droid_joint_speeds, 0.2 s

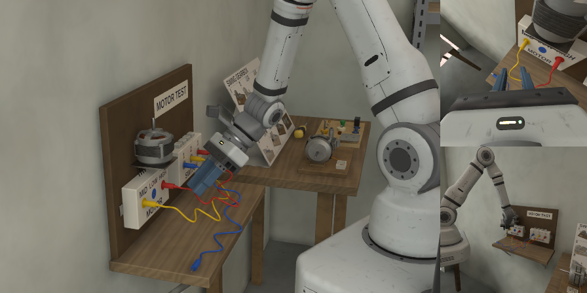R joints 6 29 132 -93 -43 27, 501 105 149, 27 65 -71, 92 -38 0, 28. Torso joints 544. Base. Camera -320 820 619, 68 -65 -33, -69 -72 -1

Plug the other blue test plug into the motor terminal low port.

[-0.23, 0.19, 0.12, -0.10, -0.20, -0.45, 0.74, 0.000, 0.000, 0.000, 0.00]
